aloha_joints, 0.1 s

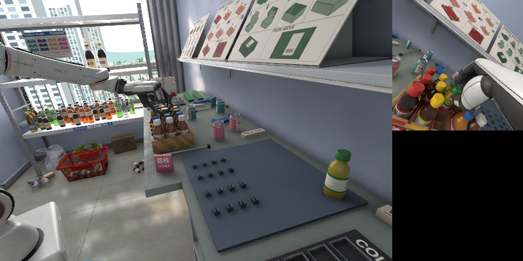R joints -23 0 109 -86 53 79, 688 89 980, 41 -19 -89, 79 -41 45, 20, tips 21 43 176, 34 85 178, 9 85 178, -14 61 79, -31 59 72. Torso joints 305. Base. Camera 291 -667 1219, 55 74 -39, 78 -63 -8
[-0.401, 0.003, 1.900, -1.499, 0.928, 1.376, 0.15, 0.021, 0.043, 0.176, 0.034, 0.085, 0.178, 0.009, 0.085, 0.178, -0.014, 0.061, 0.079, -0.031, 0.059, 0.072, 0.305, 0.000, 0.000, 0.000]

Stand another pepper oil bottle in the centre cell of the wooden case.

[-0.401, 0.012, 1.922, -1.525, 0.917, 1.422, 0.04, 0.024, 0.062, 0.171, 0.032, 0.075, 0.175, 0.008, 0.079, 0.175, -0.014, 0.061, 0.080, -0.031, 0.059, 0.072, 0.306, 0.000, 0.000, 0.000]
